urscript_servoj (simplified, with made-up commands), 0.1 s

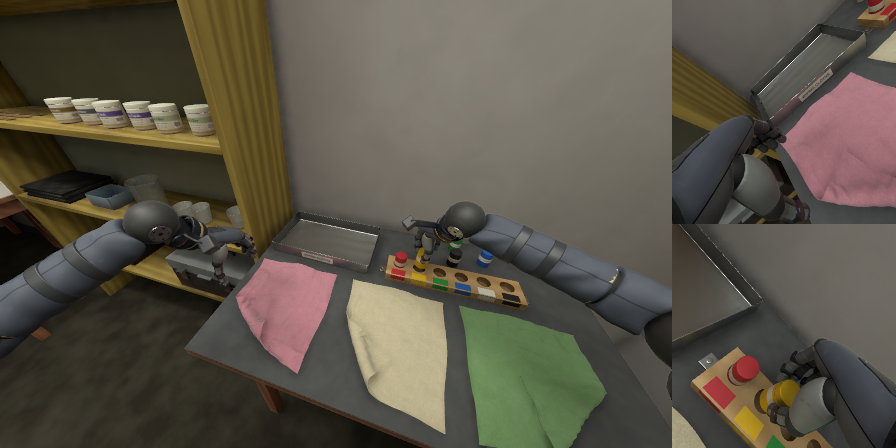R joints 76 45 -75 96 -128 72 -128, 631 -203 83, 0 0 -100, 100 2 0, 27, tips 15 25 124, 21 65 125, 3 68 126, -12 61 121, -27 63 109. L joints 49 66 -38 118 69 -73 21, 511 283 123, 1 0 -100, -93 38 -1, 79, tips 15 1 125, 21 -94 126, 4 -94 125, -12 -95 122, -28 -95 107. Torso joints 605. Base. Camera 137 7 533, 81 6 -58, 8 -100 0
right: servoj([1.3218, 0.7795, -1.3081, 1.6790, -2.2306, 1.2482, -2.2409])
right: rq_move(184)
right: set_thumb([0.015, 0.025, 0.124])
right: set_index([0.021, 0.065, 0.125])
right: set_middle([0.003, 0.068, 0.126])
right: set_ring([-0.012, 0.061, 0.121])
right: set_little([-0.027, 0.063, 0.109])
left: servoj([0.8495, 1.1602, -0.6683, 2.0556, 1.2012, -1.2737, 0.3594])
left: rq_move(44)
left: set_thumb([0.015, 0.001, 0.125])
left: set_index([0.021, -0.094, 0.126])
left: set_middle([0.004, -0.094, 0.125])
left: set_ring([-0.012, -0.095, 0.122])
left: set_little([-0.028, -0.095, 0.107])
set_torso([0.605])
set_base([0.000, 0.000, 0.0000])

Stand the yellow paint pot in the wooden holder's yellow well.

right: servoj([1.3161, 0.7776, -1.3106, 1.6772, -2.2365, 1.2432, -2.2378])
right: rq_move(225)
right: set_thumb([0.015, 0.034, 0.122])
right: set_index([0.020, 0.060, 0.124])
right: set_middle([0.004, 0.062, 0.124])
left: set_thumb([0.015, 0.000, 0.124])
left: set_little([-0.028, -0.096, 0.107])
set_base([0.000, 0.000, 0.0003])
